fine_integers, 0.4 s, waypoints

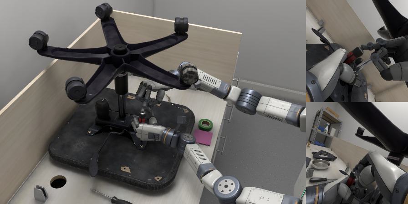R 648 -93 245, 24 68 -70, 55 49 67, 0, tips 21 44 80, 17 48 125, 6 44 74, -10 40 66, -22 39 60. L 689 -138 180, 70 -72 4, -72 -70 -2, 24, tips 15 0 124, 21 -38 68, 6 -40 71, -9 -34 65, -20 -36 60. Camera 344 779 1033, 23 -74 -63, -95 -32 3
64808,-9307,24539,-10017,-27074,-12242,0,2106,4390,8039,1748,4773,12453,621,4355,7427,-991,4006,6616,-2234,3892,5959,68869,-13779,17962,17125,-7472,17919,2356,1515,-38,12439,2113,-3826,6825,625,-3961,7127,-900,-3402,6530,-2010,-3552,5959

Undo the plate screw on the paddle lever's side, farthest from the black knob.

64816,-9247,24373,-10010,-27075,-12211,0,2126,4430,8052,1732,4909,12526,568,4388,7387,-993,4006,6606,-2179,3902,5978,68879,-13859,17952,17128,-7486,17910,1825,1515,62,12439,1865,-3193,7333,627,-3412,7501,-906,-3263,6746,-1888,-3391,6265
